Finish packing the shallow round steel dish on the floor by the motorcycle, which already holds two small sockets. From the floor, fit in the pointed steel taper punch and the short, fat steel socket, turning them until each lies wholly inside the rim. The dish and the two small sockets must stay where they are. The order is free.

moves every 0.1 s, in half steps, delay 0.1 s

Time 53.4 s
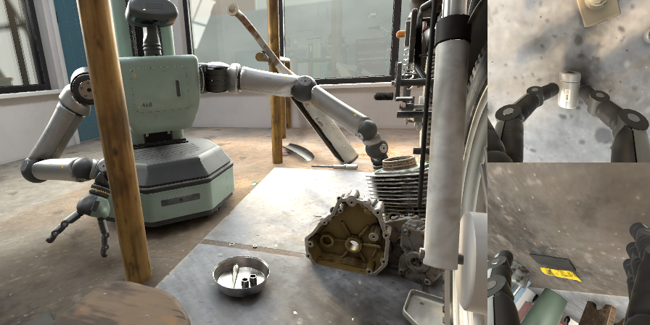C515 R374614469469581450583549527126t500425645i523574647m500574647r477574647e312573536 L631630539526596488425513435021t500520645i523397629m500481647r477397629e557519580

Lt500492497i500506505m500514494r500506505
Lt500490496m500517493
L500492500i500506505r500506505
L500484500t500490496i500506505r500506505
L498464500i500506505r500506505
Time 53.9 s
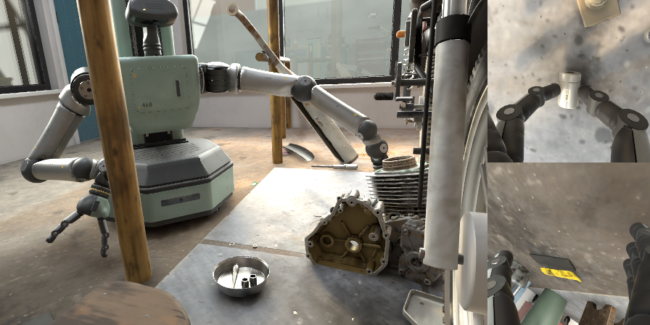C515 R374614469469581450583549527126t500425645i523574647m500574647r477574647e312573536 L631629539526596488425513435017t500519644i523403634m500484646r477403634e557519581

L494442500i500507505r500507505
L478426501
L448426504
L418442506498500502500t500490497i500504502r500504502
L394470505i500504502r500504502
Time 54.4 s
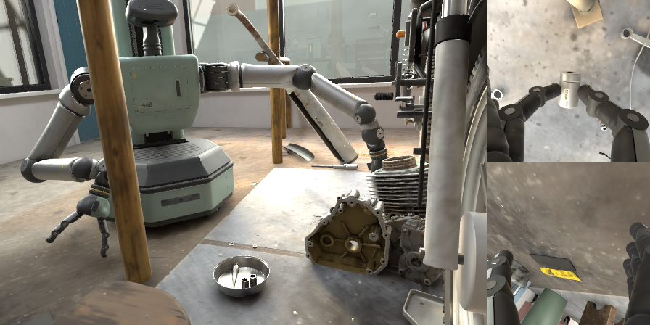C515 R374614469469581450583549527126t500425645i523574647m500574647r477574647e312573536 L625615539526596488425513435017t500519644i523411640m500484646r477411640e559508593

L384490507i500505503r500504502
L380496505498500502500i500505503r500505503
L382500499498498504500
L382500489
L385500475498500504500
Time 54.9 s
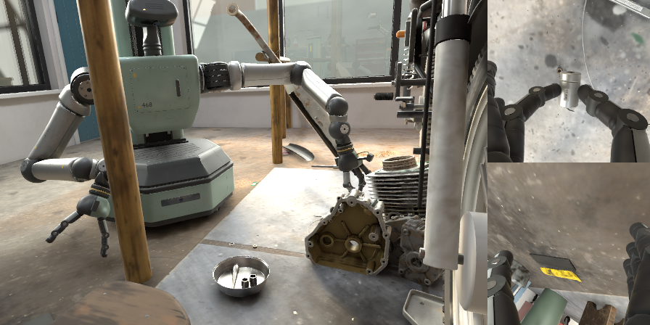C515 R374614469469581450583549527126t500425645i523574647m500574647r477574647e312573536 L594611540525596487425511435017t500519645i523417643m500484646r477417643e558506612

L389498461
L391498447498498504500
L398500439e510494424
L404500431e505492406
Re498498498 L408498425498500502500e499492398
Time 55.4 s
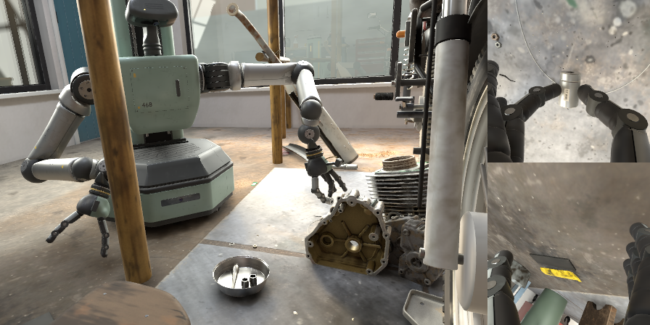C515 R374614469469581450583549527126t500425645i523574647m500574647r477574647e312573536 L564611528524596485426508434017t500519645i523418644m500484646r477419644e559505602

L412498419498500504500
L416498416498500504500
L419498412
L423498410498498502500
L425498408498498502500
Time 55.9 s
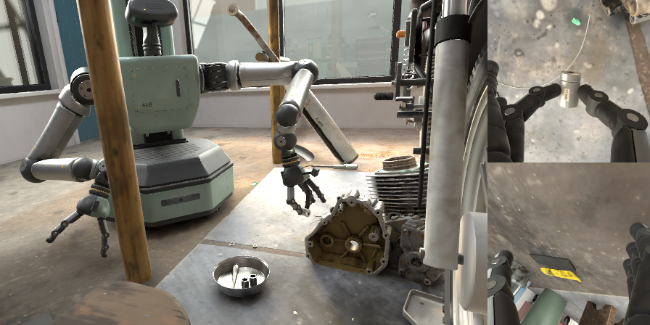C515 R374614469469581450583549527126t500425645i523574647m500574647r477574647e312573536 L538611504521596484426505433017t500519645i523418644m500484646r477419644e554505567

L427498406e455504395
L427498406498500502500e445500398
L429496406
L429498406496498502500
L429500406
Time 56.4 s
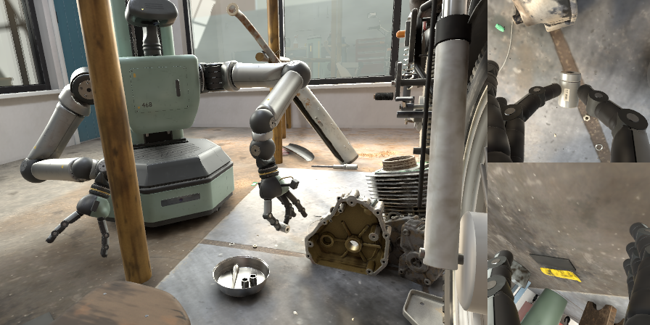C515 R374614469469581450583549527126t500425645i523574647m500574647r477574647e312573536 L520611480520596483426504432017t500519645i523418644m500484646r477419644e542506545

L429498406498500502500
L429498404498500502500
L433500412496500502500
L440502422
L458508443498500502500
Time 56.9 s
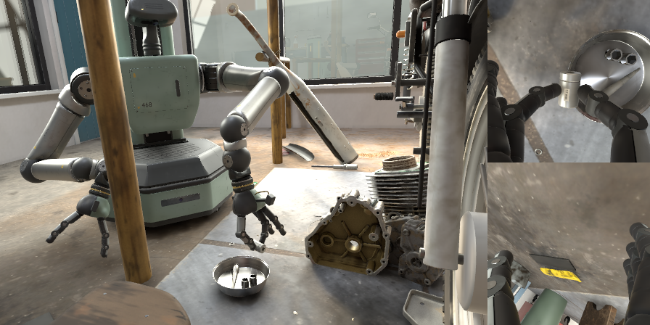C515 R374614469469581450583549527126t500425645i523574647m500574647r477574647e312573536 L501612455518597482427501432017t500519645i523418644m500484646r477419644e521510525

L477518471
L494518492
L498508498
hold
hold
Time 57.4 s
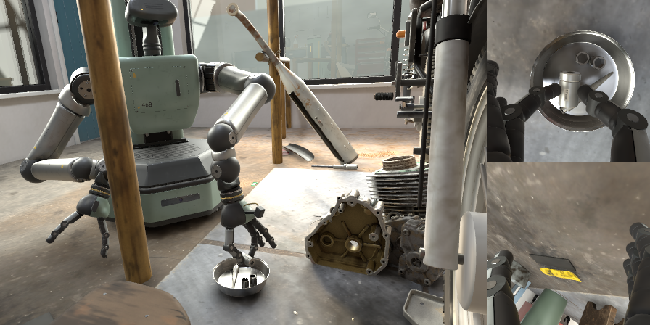C515 R374614469469581450583549527126t500425645i523574647m500574647r477574647e312573536 L495616447518597481427500432017t500519645i523418644m500484646r477419644e511514519

hold
hold
L502498500500492500500
L502500502500482500500
L500504502500474500500
L500508502500468500500
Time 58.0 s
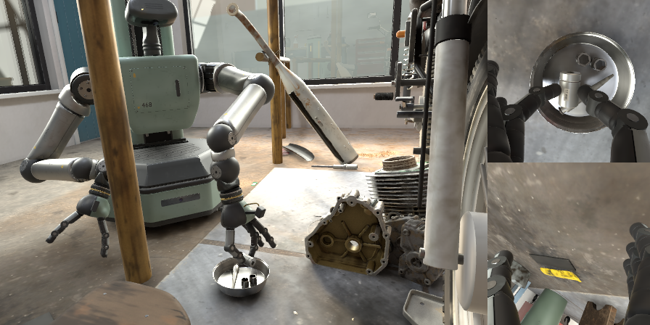C515 R374614469469581450583549527126t500425645i523574647m500574647r477574647e312573536 L495616447519597482432500427017t500519645i523418644m500484646r477419644e510515519

L500520502500472500500
L500530502500480498500m500514495
L500532502
L500528500498498500500
L500520500
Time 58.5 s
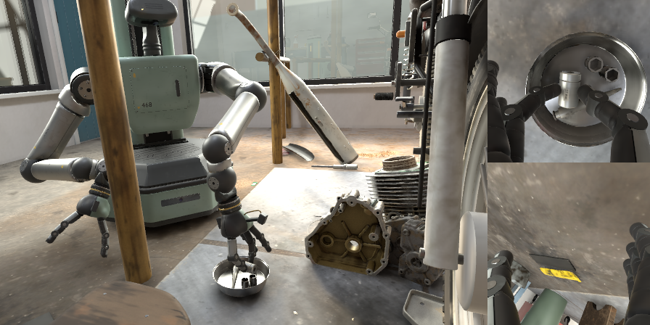C515 R374614469469581450583549527126t500425645i523574647m500574647r477574647e312573536 L495622447523597487448501414017t500519645i523418644m500484646r477419644e504520517

L500512500
hold
hold
Lt500492497m500511496
L500496500t500497499m500504499
L500490500t500501500m500499500
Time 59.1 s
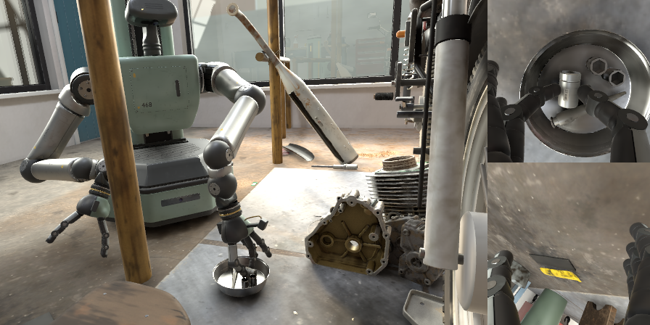C515 R374614469469581450583549527126t500425645i523574647m500574647r477574647e312573536 L495625447523596486448500414017t500519644i523418644m500484646r477419644e503522517

L500480500
L500462500t500501500
L500444502t500504500i500493496m500496500r500493496
L498426514t500507500i500488493m500492500r500488493
L495418528i500485490r500485490
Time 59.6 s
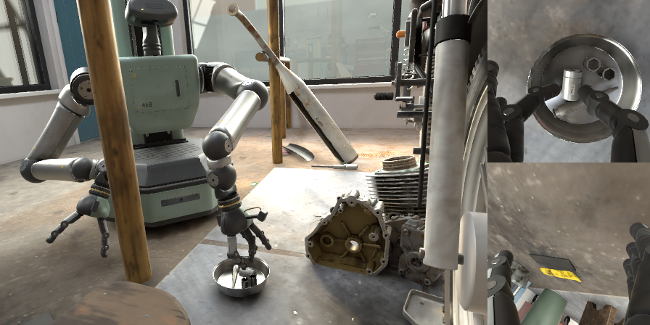C515 R374614469469581450583549527126t500425645i523574647m500574647r477574647e312573536 L495618447523596486448500414020t500520645i523418644m500483646r477418644e506518517

L489426550i500487490r500487490e544446515
Re502504502 L484442570i500490492r500491493e541432519
L484456576i500493494r500493494e530428517
L486464570e522434517
L489478550i500498498e514460512
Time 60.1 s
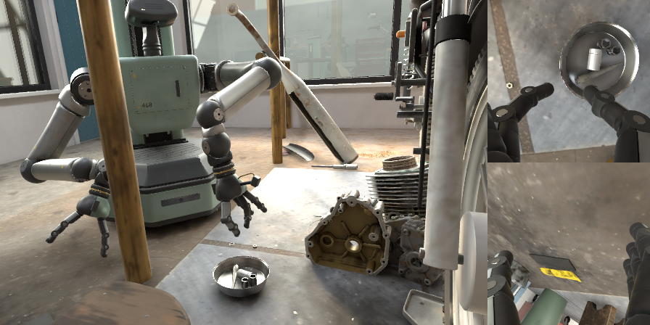C515 R374614469469581450583549527126t500425645i523574647m500574647r477574647e312573536 L492600461523596485448499414033t500526645i523400631m500475646r477402634e518501522

L493488530r500496496
L498492516
hold
Lr500498498
hold
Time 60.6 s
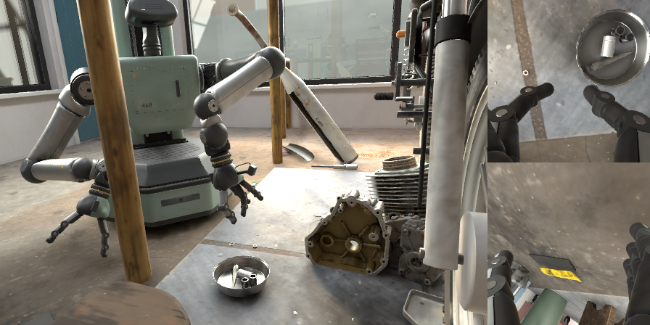C515 R374614469469581450583549527126t500425645i523574647m500574647r477574647e312573536 L490597469523596486448500414033t500526645i523398629m500475646r477402633e520495525

hold
Lr500495495
L500500500
L498502500
hold
L500498500
hold
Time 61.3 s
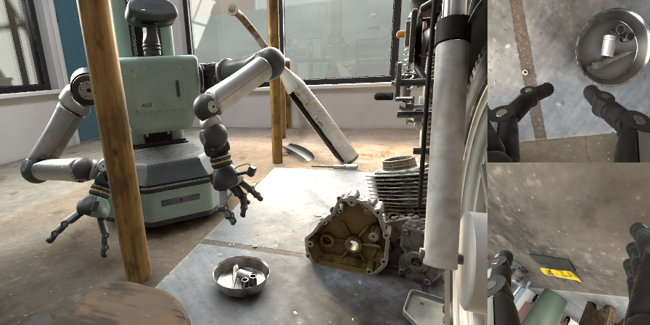C515 R374614469469581450583549527126t500425645i523574647m500574647r477574647e312573536 L490597469523596486448500414033t500526645i523398629m500475646r477402633e520495524

hold
hold
hold
hold
hold
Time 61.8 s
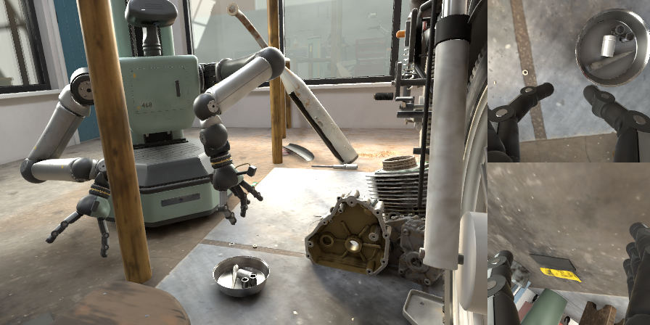C515 R374614469469581450583549527126t500425645i523574647m500574647r477574647e312573536 L490597469523596486448500414033t500526645i523398629m500475646r477402633e520495524

hold
hold
hold
hold
hold
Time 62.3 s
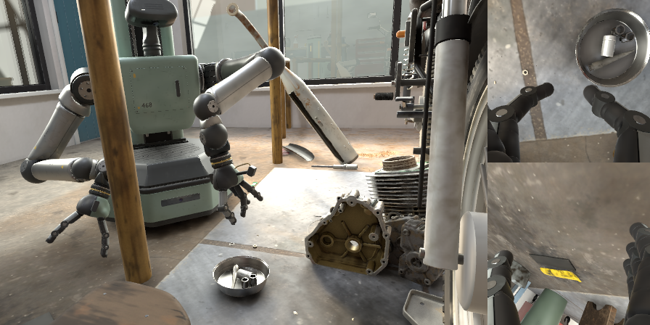C515 R374614469469581450583549527126t500425645i523574647m500574647r477574647e312573536 L490597469523596486448500414033t500526645i523398629m500475646r477402633e520495524

done
